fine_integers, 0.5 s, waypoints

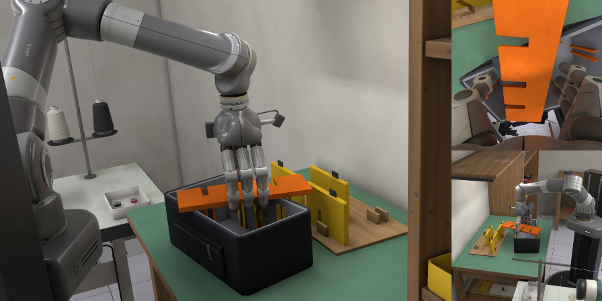R 376 -330 143, 0 0 -100, -96 -27 0, 120, tips 0 -73 176, 30 71 178, 0 71 178, -30 71 178. Base. Camera -679 -479 559, 94 16 -30, 14 -99 -10
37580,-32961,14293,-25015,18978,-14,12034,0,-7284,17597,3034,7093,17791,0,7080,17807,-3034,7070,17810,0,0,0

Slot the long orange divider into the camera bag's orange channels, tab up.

37586,-32963,14300,-25007,18993,-14,10665,0,-6751,17597,3034,6012,17784,0,6148,17801,-3034,6136,17804,0,0,2
